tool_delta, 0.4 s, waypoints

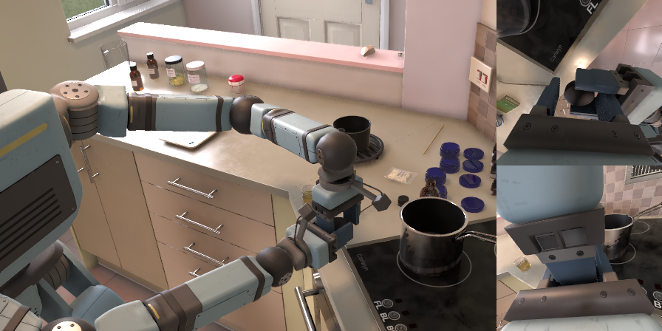R 107 696 873, 80 0 60, 60 0 -80, 44. L 109 690 874, 0 100 0, -80 0 -59, 60. Camera 833, -6 52 85, 99 11 0

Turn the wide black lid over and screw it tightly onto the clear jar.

R500500500500500500494 L500500500500500500478
